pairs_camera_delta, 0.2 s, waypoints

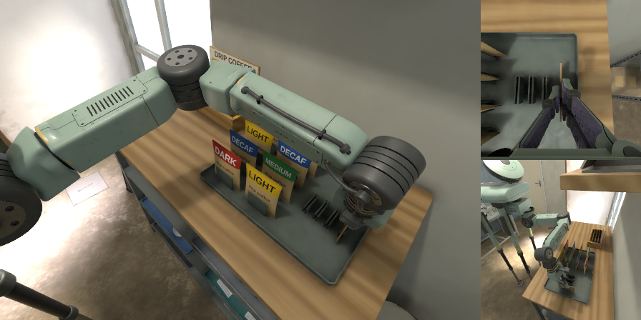R 243 121 499, 28 43 86, 72 50 -48, 2. Base. Camera 502, 2 -71 -71

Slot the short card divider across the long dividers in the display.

position x=+1 y=-20 z=-20 rotation rx=+0.0 ry=+0.1 rz=-0.1 grip=-2 | base forward=+0 left=+0 turn_left=+0.0
